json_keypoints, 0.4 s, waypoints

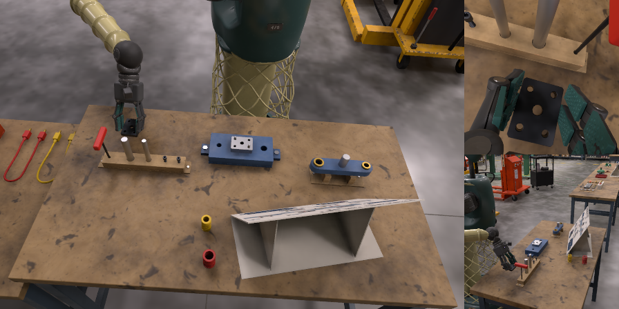R 529 -553 940, 51 -12 -85, -23 -97 0, 56. Camera 1292 -349 1744, -60 12 -79, 13 99 6
{"arm": {"points": [467.5, -539.2, 1042.1, 537.0, -516.5, 939.7, 520.0, -590.1, 939.7]}}

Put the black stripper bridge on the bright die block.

{"arm": {"points": [490.6, -464.0, 1072.0, 546.1, -419.1, 970.1, 559.3, -483.5, 970.1]}}
